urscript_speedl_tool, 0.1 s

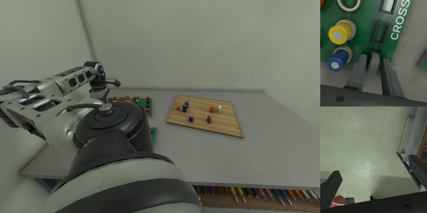R 358 33 -179, 0 100 0, -31 0 95, 110. L -285 368 537, 0 100 0, 6 0 -100, 24. Base. Head 72 33. Camera 408, 0 55 84, 100 0 0

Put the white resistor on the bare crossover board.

speedl(in_tool([0.000, 0.000, 0.000, 0.00, 0.00, 0.00]), a=5) # right
rq_move(0) # right
speedl(in_tool([0.000, 0.000, -0.044, 0.00, 0.00, 0.00]), a=5) # left
rq_move(200) # left
set_base([0.000, 0.000, 0.00])
set_head([0.00, 0.00])
